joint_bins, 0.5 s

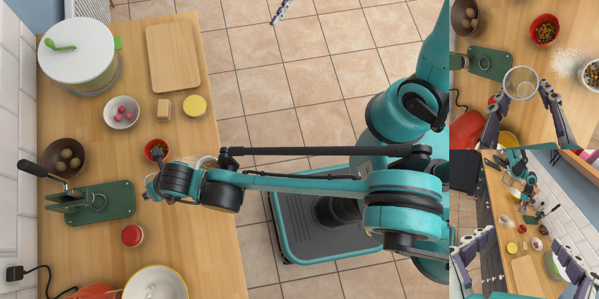R joints 64 22 127 63 109 54, 409 -454 363, 61 67 -43, 79 -47 40, 116. L joints -22 55 125 1 68 -45, 730 -108 115, 34 -15 -93, -88 -41 -25, 49. Torso joints 305. Camera 568 79 1015, -5 -29 -96, -98 17 0

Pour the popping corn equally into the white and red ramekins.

128 128 128 128 128 128 255 145 128 183 176 83 169 88 128
